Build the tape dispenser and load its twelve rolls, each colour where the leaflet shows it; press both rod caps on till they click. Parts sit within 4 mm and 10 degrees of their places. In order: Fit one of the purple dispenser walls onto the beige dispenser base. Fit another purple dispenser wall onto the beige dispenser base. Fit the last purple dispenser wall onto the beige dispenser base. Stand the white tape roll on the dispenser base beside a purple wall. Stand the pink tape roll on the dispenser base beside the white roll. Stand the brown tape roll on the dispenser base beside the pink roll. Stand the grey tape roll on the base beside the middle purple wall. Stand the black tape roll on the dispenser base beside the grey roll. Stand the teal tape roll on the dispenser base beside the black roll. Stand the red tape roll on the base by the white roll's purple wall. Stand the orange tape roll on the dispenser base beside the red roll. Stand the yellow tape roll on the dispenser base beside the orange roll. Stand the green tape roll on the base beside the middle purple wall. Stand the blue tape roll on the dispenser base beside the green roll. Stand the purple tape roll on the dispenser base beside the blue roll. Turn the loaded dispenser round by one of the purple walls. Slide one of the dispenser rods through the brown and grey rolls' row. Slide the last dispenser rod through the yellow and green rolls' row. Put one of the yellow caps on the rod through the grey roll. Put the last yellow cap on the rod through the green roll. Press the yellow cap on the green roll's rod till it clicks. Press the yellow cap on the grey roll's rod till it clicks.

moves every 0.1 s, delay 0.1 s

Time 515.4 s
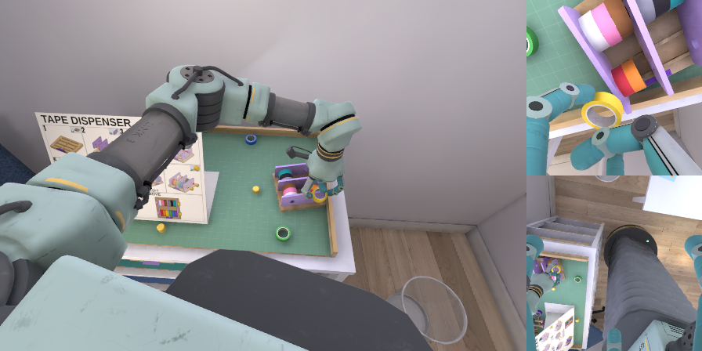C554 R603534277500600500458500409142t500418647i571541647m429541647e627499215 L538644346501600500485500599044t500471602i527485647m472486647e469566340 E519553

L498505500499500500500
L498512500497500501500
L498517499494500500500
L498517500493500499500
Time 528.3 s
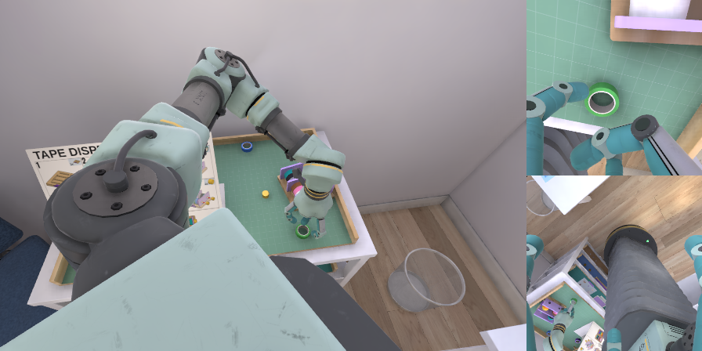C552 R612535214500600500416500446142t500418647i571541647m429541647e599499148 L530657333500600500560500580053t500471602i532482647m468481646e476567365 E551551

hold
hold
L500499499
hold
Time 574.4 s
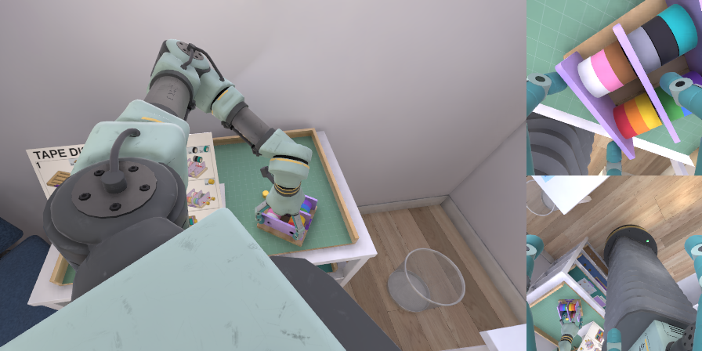C552 R612535214500600500416500446142t500418647i571541647m429541647e600499148 L513650333500600500545500589100t500558647i551471646m449471647e458561365 E551551

L499446499
L499440499
L499438499
L499438499
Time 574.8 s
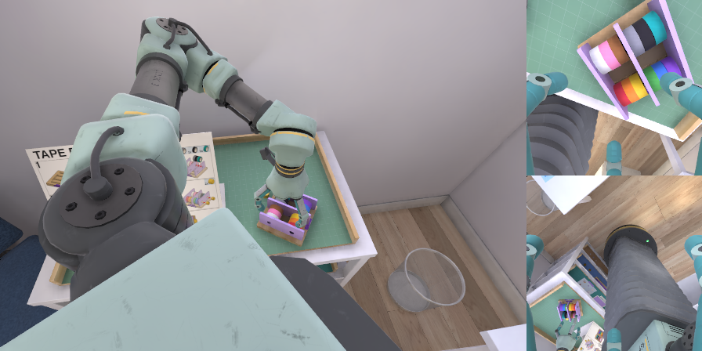C552 R612534214500600500416500446142t500418647i571541647m429541647e600499148 L513630333500600500545500589100t500558647i551471646m449471647e453550365 E551551

L499441499
L499450499
L500461499e499479498
L500477499
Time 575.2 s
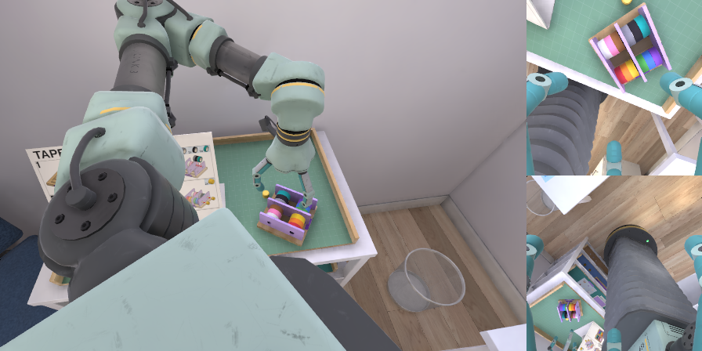C552 R612534214500600500416500446142t500418647i571541647m429541647e600499148 L513610333500600500545500589100t500558647i551471646m449471647e450541364 E551551

hold
hold
hold
hold
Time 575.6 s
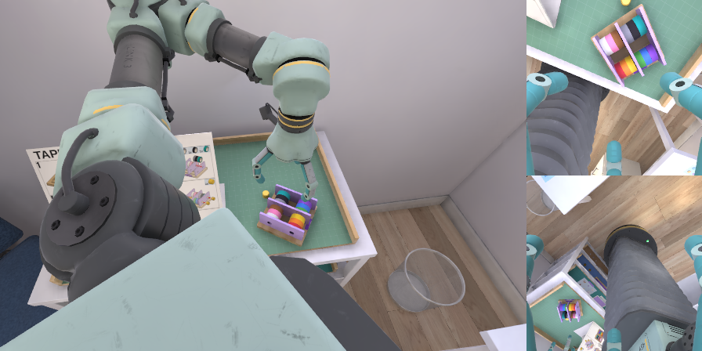C552 R612535214500600500416500446142t500418647i571541647m429541647e600499148 L513606333500600500545501589100t500558647i551471646m449471647e451540364 E551551

hold
B495503500
B487508500
B477513499
L493498499 B469518499
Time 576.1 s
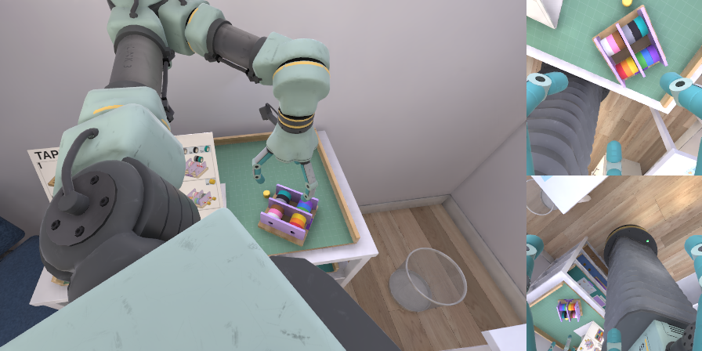C552 R611535213499600500416500446142t500418647i571541647m429541647e595499147 L512606333499600499545501589100t500558647i551471646m449471647e446540364 E551551

B460523499
B453528500
B448531499
B444533499
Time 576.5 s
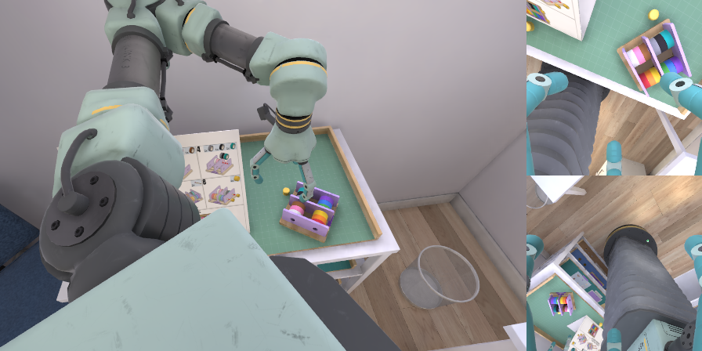C552 R611534213500600500416500446142t500418647i571541647m429541647e595499148 L512606333500600500545500589100t500558647i551471646m449471647e446540364 E551551

B441534499
B440535499
B442535499
B444533499
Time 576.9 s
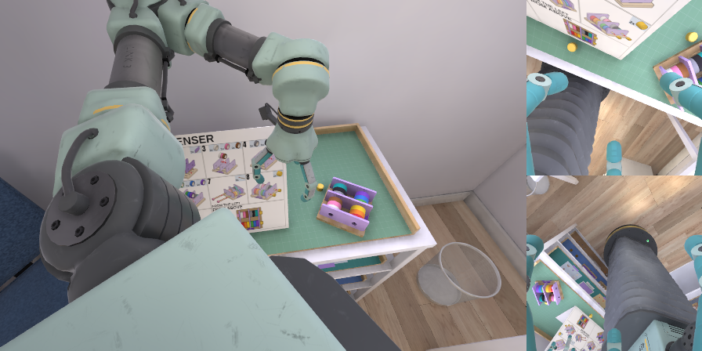C552 R612535214500600500416500446142t500418647i571541647m429541647e596499148 L513606333500600500545501589100t500558647i551471646m449471647e447540364 E551551

B447531499
B452528499
B459524500
B466520500
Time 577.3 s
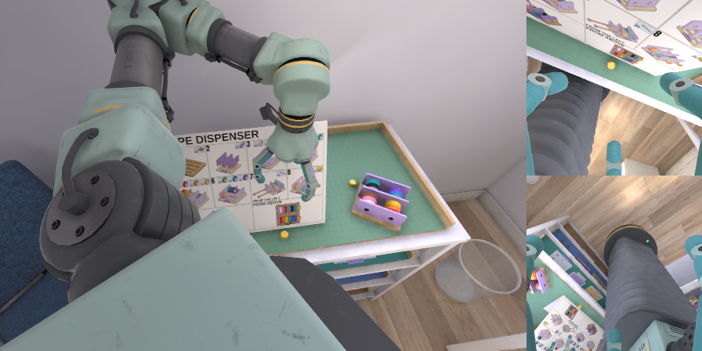C552 R612534214500600500416500446142t500418647i571541647m429541647e599499149 L514606333500600499545500589100t500558647i551471646m449471647e450540364 E551551

B475515499
B484509499
hold
hold
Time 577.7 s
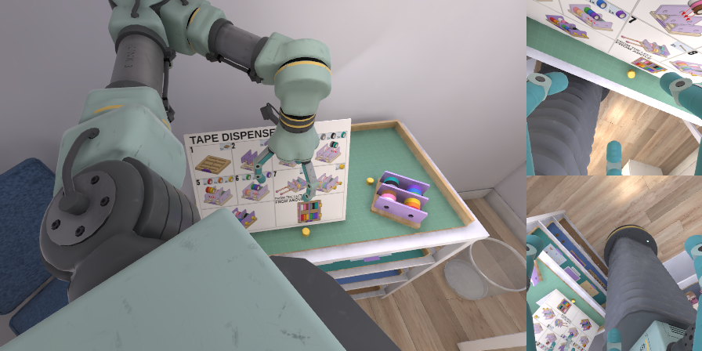C552 R613534214501600500416501446142t500418647i571541647m429541647e602499149 L514606333500600499545500589100t500558647i551471646m449471647e453540364 E551551

hold
hold
hold
hold
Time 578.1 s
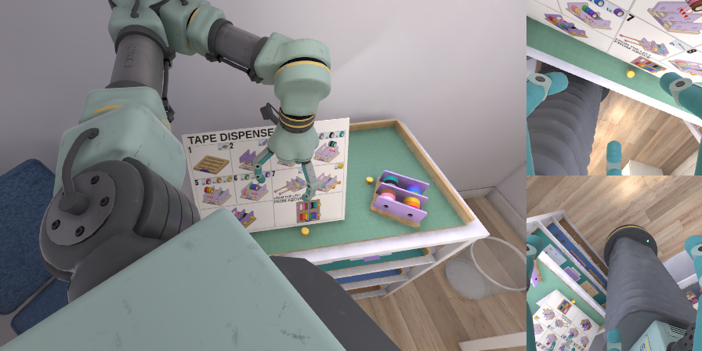C552 R612535214500600500416500446142t500418647i571541647m429541647e599499148 L513606333499600499545501589100t500558647i551471646m449471647e449540364 E551551

hold
hold
hold
hold
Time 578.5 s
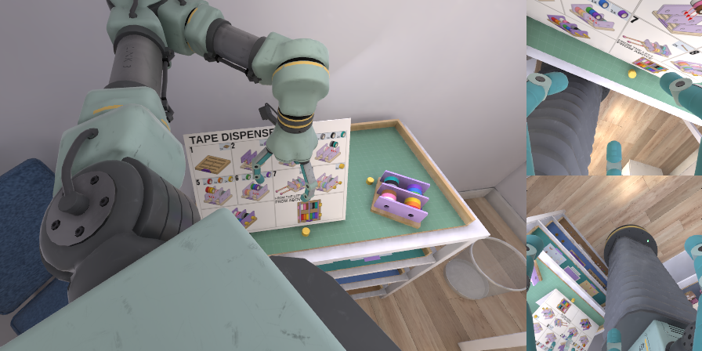C552 R612534214500600500416500446142t500418647i571541647m429541647e600499148 L513606333500600500545500589100t500558647i551471646m449471647e451540364 E551551

R500501499 L500501499
R498507498e500509501 L499507499e501509500
R497516498e500518501 L498517499e501519500
R498525499e501527501 L498526499e501527500
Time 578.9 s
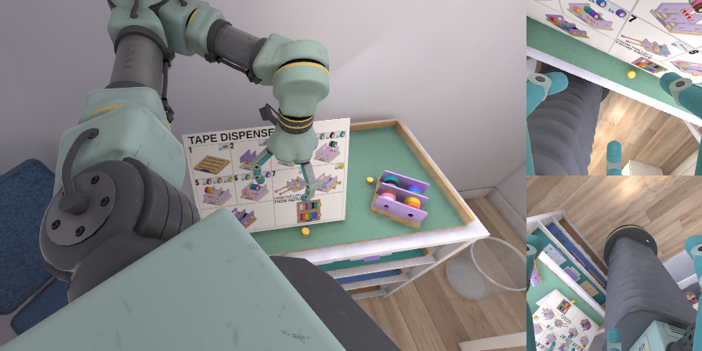C552 R612535214500600500416500446142t500418647i571541647m429541647e600501148 L513607333500600500545500589100t500558647i551471646m449471647e450541364 E551551

R499528500e502528502 L499527499e501528500
R500526500e501526502 L500525500e501526500
R499521499e499523502 L500520499e501523500
R499511499 L499511499e500514500
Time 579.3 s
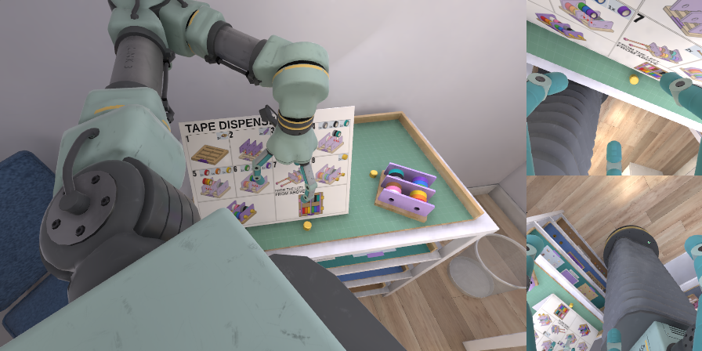C552 R612536214500600500416500446142t500418647i571541647m429541647e600501148 L513607333500600499545501589100t500558647i551471646m449471647e451541364 E551551

Le501506500
hold
hold
hold
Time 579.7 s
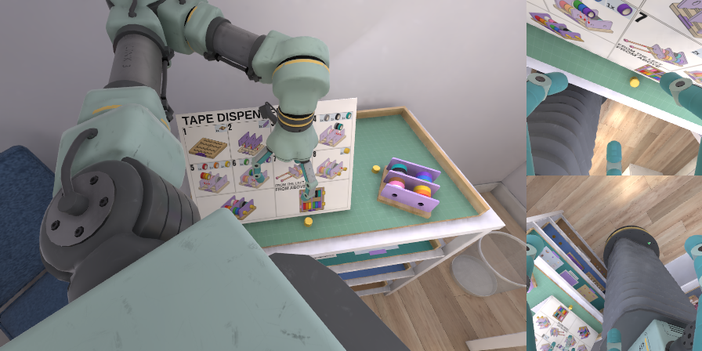C552 R612534214500600500416500446142t500418647i571541647m429541647e600499148 L513606333500600500545500589100t500558647i551471646m449471647e450540364 E551551

hold
hold
E487497
E461492
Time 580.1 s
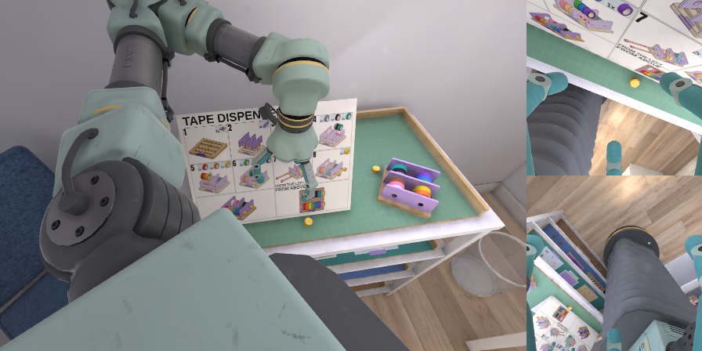C552 R612535214500600500416500445142t500418647i571541647m429541647e600499149 L513606333500600500545501589100t500558647i551471646m449471647e450540364 E551551

E428486
E405482
E401481
E419484
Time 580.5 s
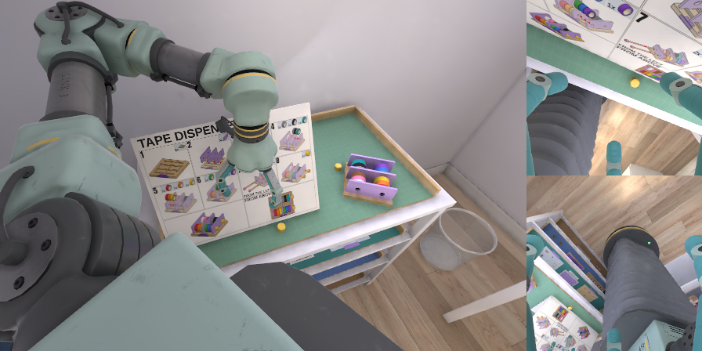C549 R612536246500600500435500424142t500418647i571541647m429541647e619501180 L483607332500600499518501598100t500558647i551471646m449471647e414541344 E535548

hold
hold
hold
hold
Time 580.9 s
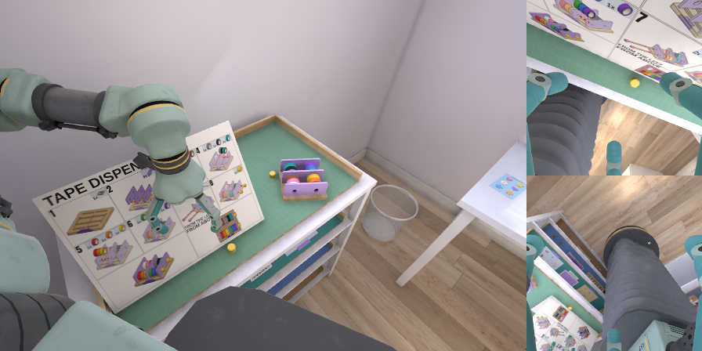C546 R605537269500600500454500411142t500418647i571541647m429541647e627501207 L461608325500600499496501600100t500558647i551471646m449471647e391542322 E522546

hold
hold
hold
L500485499500498500500
L500469499500497500500
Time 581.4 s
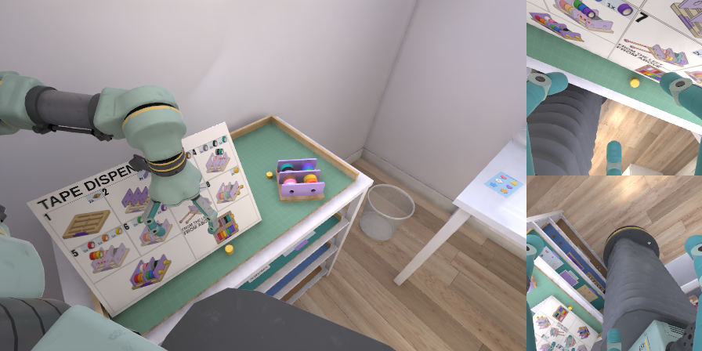C546 R605537270500600500454500411142t500418647i571541647m429541647e627501207 L460607325500600499495501600100t500558647i551471646m449471647e391541321 E522546

L500452499500495500500
L500444499500494500500
L499438499500493500500
L498439502500492500500
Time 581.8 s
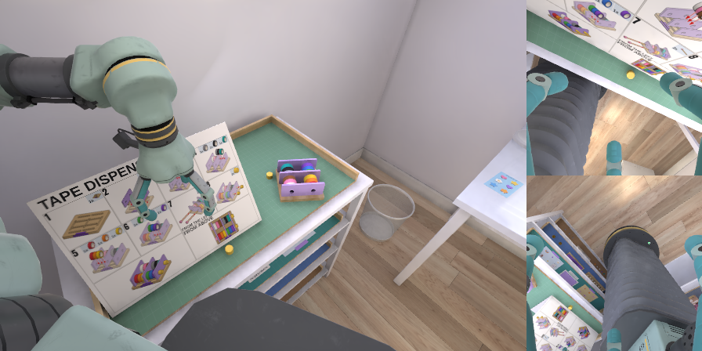C546 R605537270500600500454500411142t500418647i571541647m429541647e627501207 L460588325500600500487500599100t500558647i551471646m449471647e391533319 E522546

L490450516500492500500
L481465532500492500500e494487489
L472482545500492500500
L468492551500492500500
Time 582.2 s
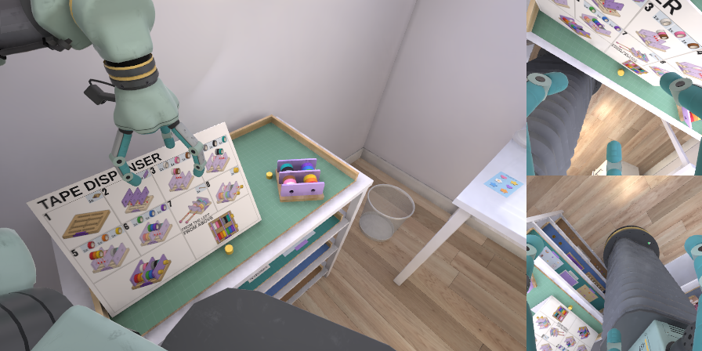C546 R605537270500600500454500411142t500418647i571541647m429541647e627501207 L455573335501600500477501597100t500558647i551471646m449471647e388528315 E522546

L467498553500493501500
L467500553501493501500
L467500553501493501500
L468501553501492501500
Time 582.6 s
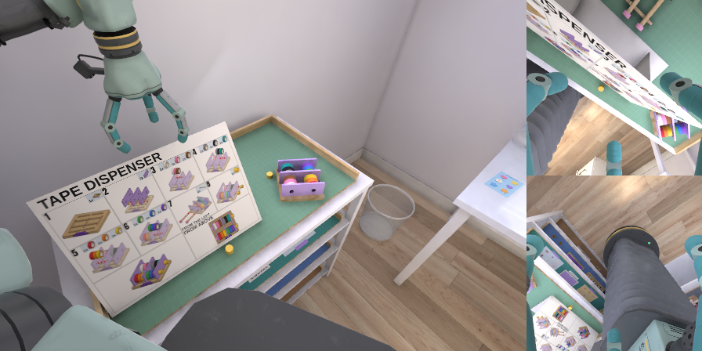C546 R605536270500600500454500411142t500418647i571541647m429541647e627501207 L443572355501600499468501595100t500558647i551471646m449471647e387529314 E522546

L470508550501492501500
L473519544501492501500
L482536529501492501500
L491551514501492501500
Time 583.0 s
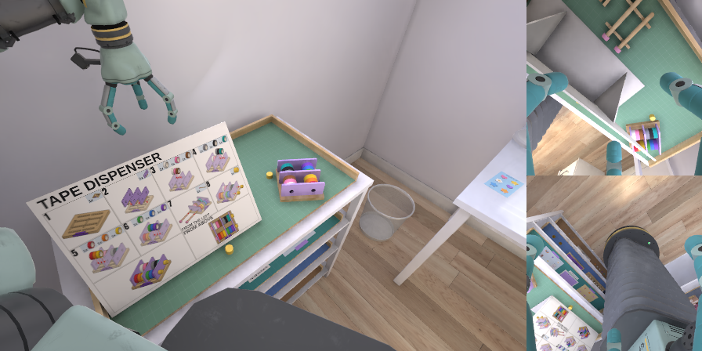C546 R605536270500600500454500411142t500418647i571541647m429541647e627501207 L433579372500600499458501591100t500558647i551471646m449471647e390531317 E522546

L497560503501493500500
L500562499501493500500e496527503
L500562498501493500500e497524502
L501561498501493500500e500523504
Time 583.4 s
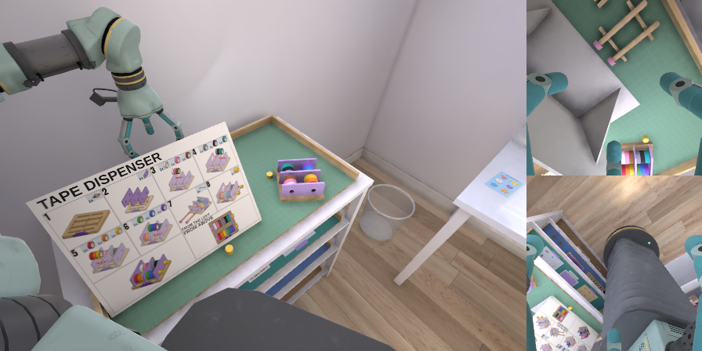C546 R605536270500600500454500411142t500418647i571541647m429541647e627501207 L432602373500600499450500586100t500558647i551471646m449471647e388541318 E522546

L500562499501493500500e503523506
L500561499501492500500
L500560499501492500500
L500557498501493499500
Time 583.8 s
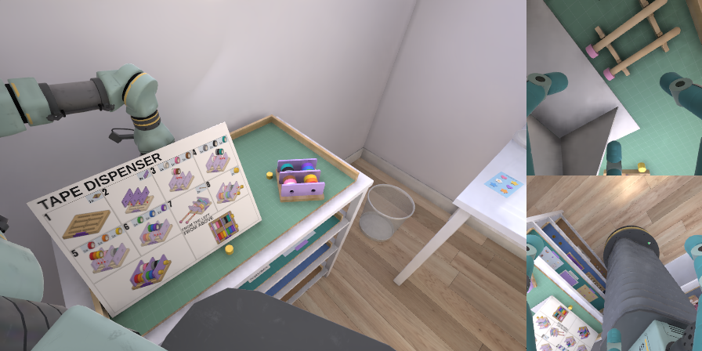C546 R605537270500600500454500411142t500418647i571541647m429541647e627501207 L432626373499600500441500581100t500558647i551471646m449471647e389550320 E522546

L500547498
L500535499500498500500
L501519499500499500500
hold
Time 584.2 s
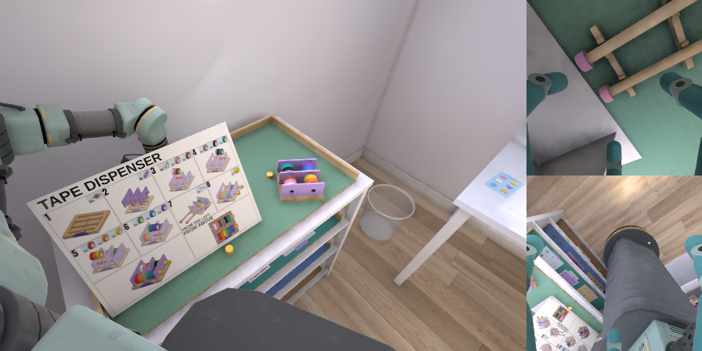C546 R605537270500600500454500411142t500418647i571541647m429541647e627501207 L432641373500600499438500579100t500558647i551471646m449471647e391556322 E522546

hold
hold
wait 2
Lt500489500i492505500m508505500
Lt500487501i491505501m510506500
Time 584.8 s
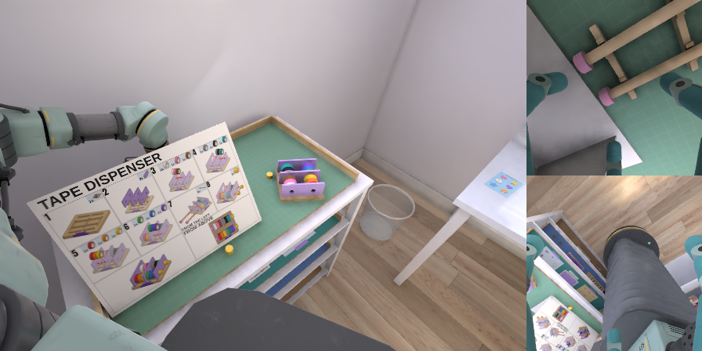C546 R605537270500600500454500411142t500418647i571541647m429541647e627501207 L432641373500600500438500578100t500557647i550471646m450471647e391556322 E522546

Lt500494503i491505501m509506500
Lt500485499i492504501m508505501
Lt500481496i492505500m507504500
Lt500481495i492505500m507504500
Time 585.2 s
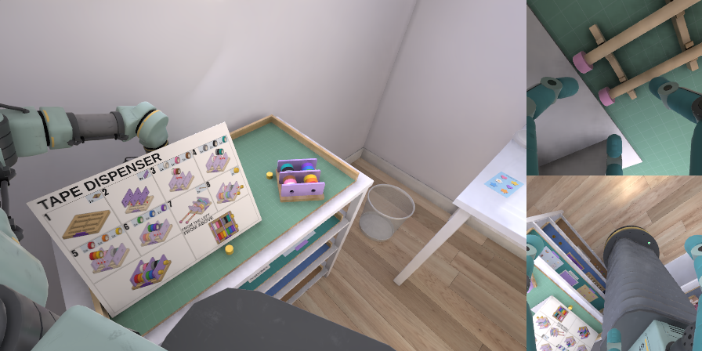C546 R605537270500600500454500411142t500418647i571541647m429541647e627501207 L432641373500600500438500578071t500540647i539477647m461478647e391556322 E522546

Lt500482494i493505500m507504500
Lt500483492i493504500m507504500
Lt500485493i493504500m507504500
Lt500487494i493504500m507504500
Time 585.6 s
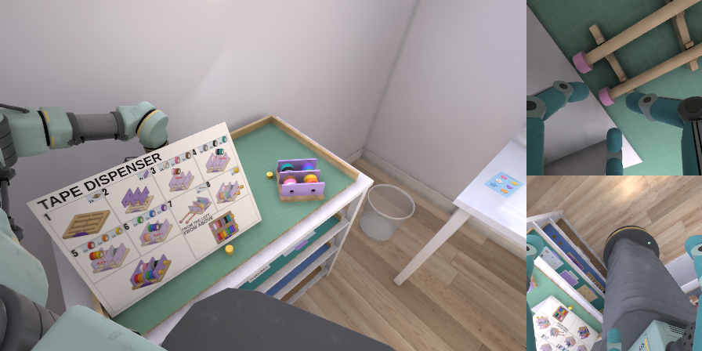C546 R605537270500600500454500411142t500418647i571541647m429541647e627501207 L432641373500600500438500578041t500516639i530483647m469483647e391556322 E522546

Lt500489495
Lt500490495
Lt500490495
L500500499t500479484
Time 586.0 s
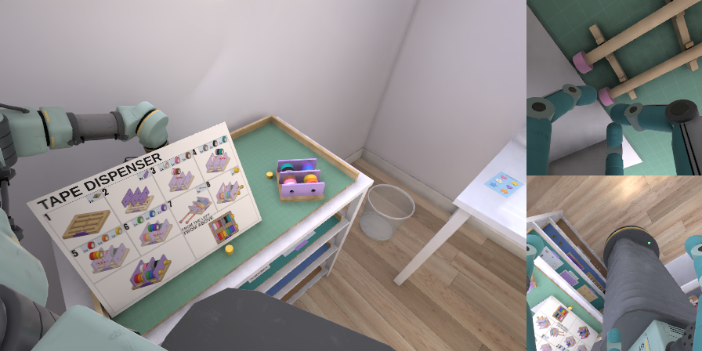C546 R605537270500600500454500411142t500418647i571541647m429541647e627501207 L432641373500600500438500578023t500502632i525486647m475486647e391556322 E522546

L499507499t500477481
L499514499t500479481
L500519499t500488483
L501518499
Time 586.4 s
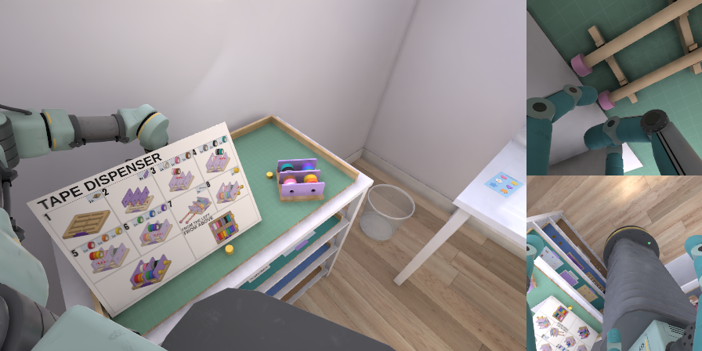C546 R605537270500600500454500411142t500418647i571541647m429541647e627501207 L432645373500600500438500578038t500475611i524486647m475486647e392558322 E522546

L500511499
L500504498
hold
hold
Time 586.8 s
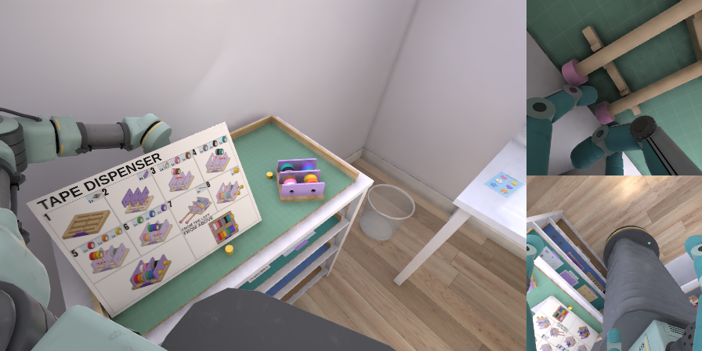C546 R605537270500600500454500411142t500418647i571541647m429541647e627501207 L432649373500600500438500578041t500471602i524486647m475486647e392560323 E522546

hold
Li491505499m508504499
Li489506500m511506500
hold
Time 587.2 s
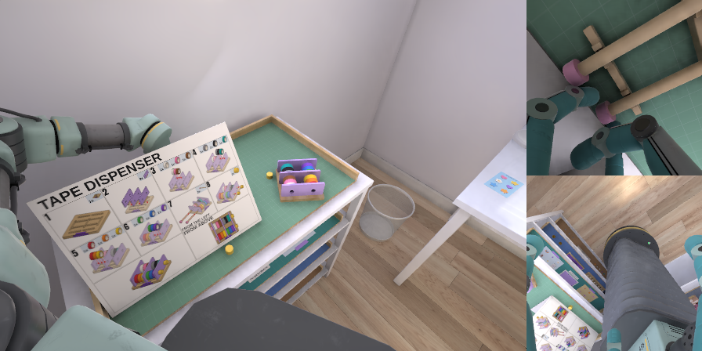C546 R605537270500600500454500411142t500418647i571541647m429541647e627501207 L432649373500600500438500578032t500471602i518490647m481489647e392560323 E522546

hold
Li493503498m509504498
Li489504496m512505496
Li486504494m515506494
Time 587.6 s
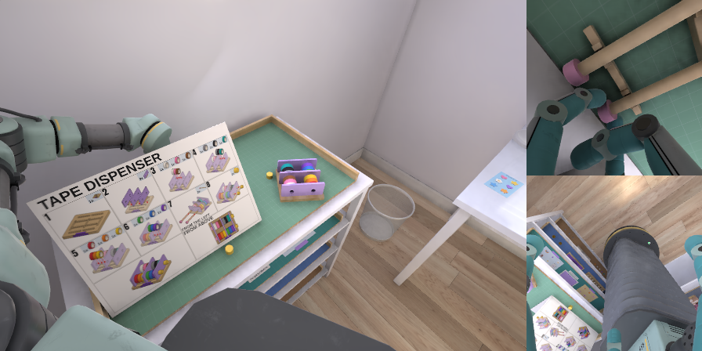C546 R605537270500600500454500411142t500418647i571541647m429541647e627501207 L432649373500600500438500578027t500471602i517493648m484492648e392560323 E522546

Li484504493m517505493
Li481503491m519504491
Li478501490m520502490
hold
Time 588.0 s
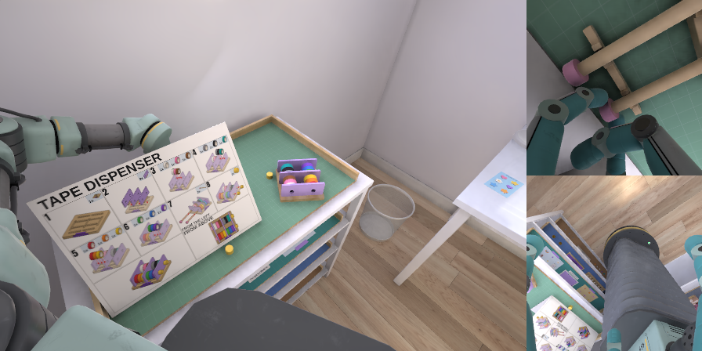C546 R605537270500600500454500411142t500418647i571541647m429541647e627501207 L432649373500600500438500578026t500471602i516494647m485494647e392560323 E522546

hold
L500485499
L500470499
L500454499501501500500
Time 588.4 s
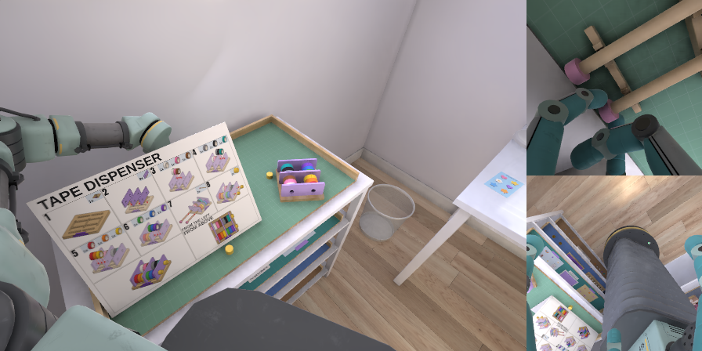C546 R605537270500600500454500411142t500418647i571541647m429541647e627501207 L432645373500600500438500578026t500471602i516493647m484494647e391558322 E522546

L500447499501502500500
L500441499500503500500e495476495
L500438499500504500500e497473496
L500437499500505500500e498475497
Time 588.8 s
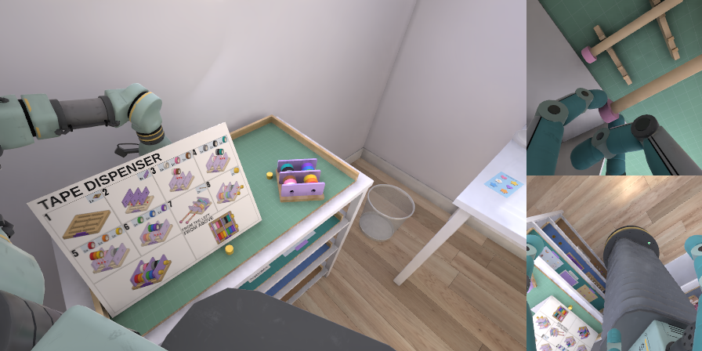C546 R605537270500600500454500411142t500418647i571541647m429541647e627502207 L432624373500600501441500581026t500471602i516493647m484494647e388549319 E522546

L500438498500505501500e500478498
L501436498500505501500e502477499
L501437499500505500500e504475500
L500437499499505500500
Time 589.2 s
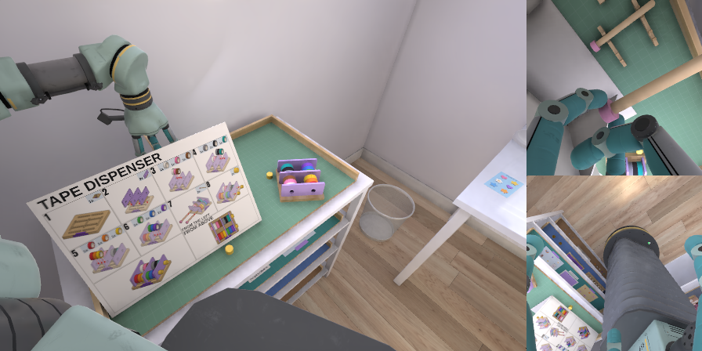C546 R605536270500600500454500411142t500418647i571541647m429541647e627501207 L432601373500600501446499584026t500471602i516493647m484494647e387541317 E522546

L501437498499505500500
L504438497500505500500
L511442495500505500500
L528458489500505501500
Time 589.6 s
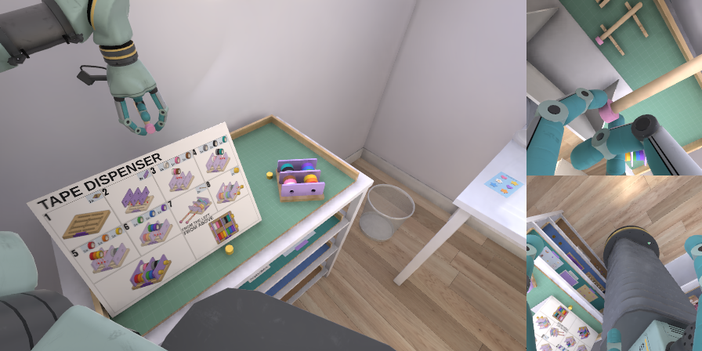C546 R605537270500600500454500411142t500418647i571541647m429541647e627501207 L434578372501600501452499588026t500471602i516493647m484494647e390531317 E522546

L545477483500505501500
L556492479500505501500
L558497479500505500500
L559499478500505500500
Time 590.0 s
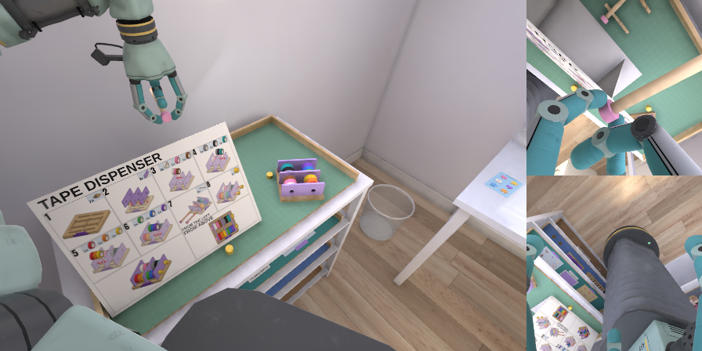C546 R605537270500600500454500411142t500418647i571541647m429541647e627501207 L452573366499600501458499591026t500471602i516493647m484494647e398526323 E522546

L558499478500505499500
L558499477500505499500
L558499478500504499500
L558499478500504500500e544492519
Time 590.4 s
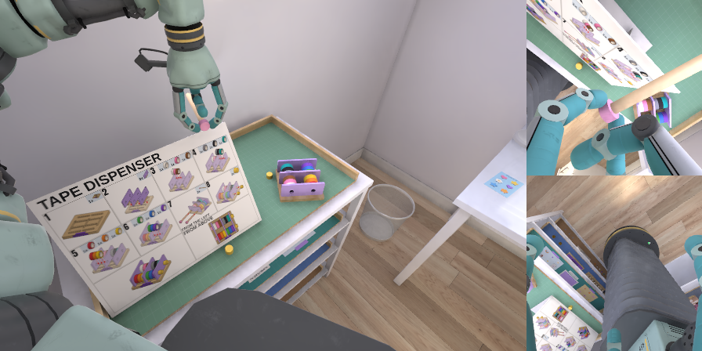C546 R605537270500600500454500411142t500418647i571541647m429541647e627501207 L474573358500600501463499593026t500471602i516493647m484494647e410524330 E522546

L558499479500505500500e546492517
L558499478500505499500e548494516
L558499478500505499500
L557498478500505499500
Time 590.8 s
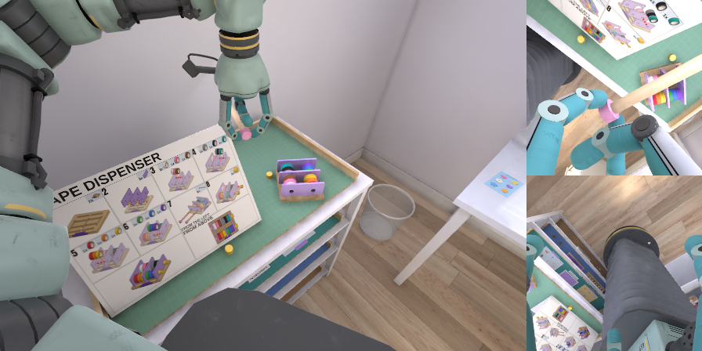C546 R605537270500600500454500411142t500418647i571541647m429541647e627501207 L496573350500600501469499595026t500471602i516493647m484494647e427521336 E522546

L557499479500505500500
L557501479500505500500
L554507480500505500500
L540524484501505499500
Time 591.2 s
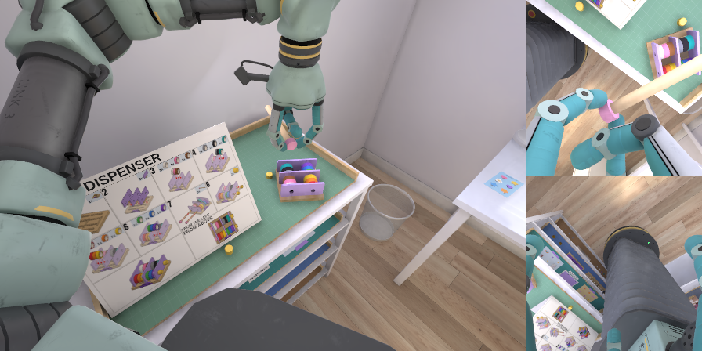C546 R605537270500600500454500411142t500418647i571541647m429541647e627501207 L517574342499600501476499597026t500471602i516493647m484494647e448520338 E522546

L524542490501505499500
L508555496500505499500
L500560499500505499500
L498561500500505499500
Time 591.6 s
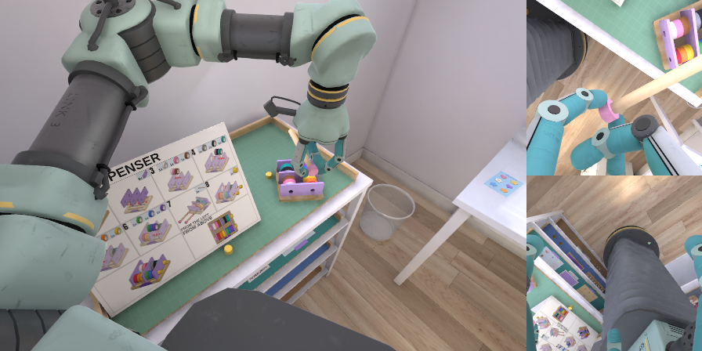C546 R605537270500600500454500411142t500418647i571541647m429541647e626501207 L524592340500600502482498598026t500471602i516493647m484494647e454532342 E522546

L498561499500505500500
L499560499500505500500
L499560499501504500500
L499560499501504500500
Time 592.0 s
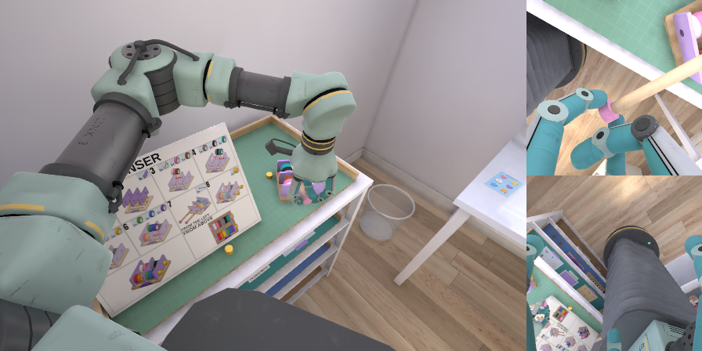C546 R605537270500600500454500411142t500418647i571541647m429541647e627501207 L524615340499600502488498599026t500471602i516493647m484494647e455547344 E522546

L498558499501504500500
L498553499500504499500
L498547499
L499539500
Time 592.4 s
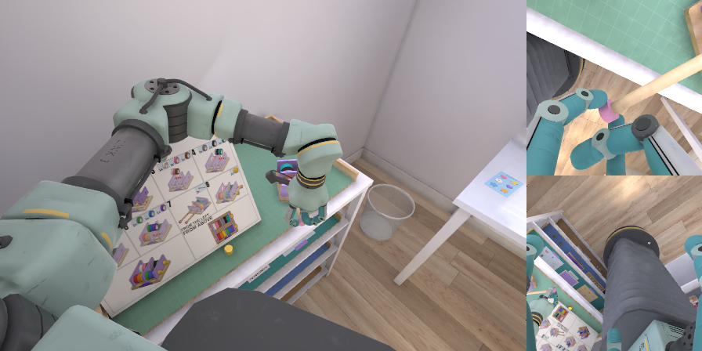C546 R605537270500600500454500411142t500418647i571541647m429541647e627501207 L524636340500600502493498600026t500471602i516493647m484494647e456560344 E522546

L499531500
L499519500
hold
hold
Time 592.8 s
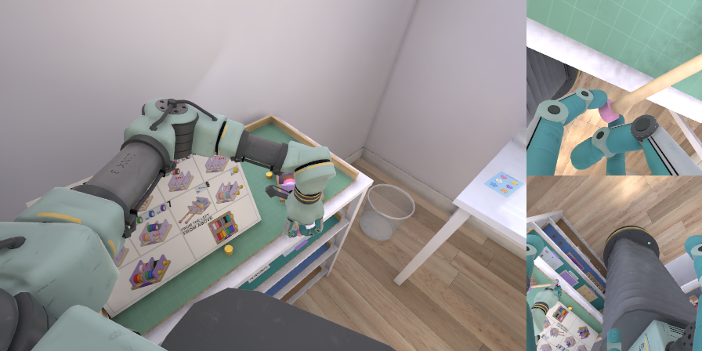C546 R605537270500600500454500411142t500418647i571541647m429541647e627501207 L524645340500600502493498600026t500471602i516493647m484494647e456566343 E522546

L498498499
hold
L498498499500501500500
L499498498498504500500
